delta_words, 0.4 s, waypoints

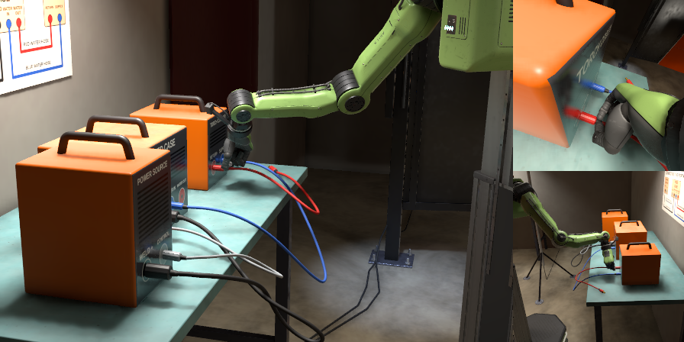R -76 541 1951, -32 95 -6, 32 17 93, 0, tips 15 36 107, 19 54 109, 7 45 62, -10 43 55. Base. Camera 588, 0 27 96, 100 -1 0

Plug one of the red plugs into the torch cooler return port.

R left 4 up 2 away 1 tipleft 1t504514492i503487491m500500501r500499500 B500500500
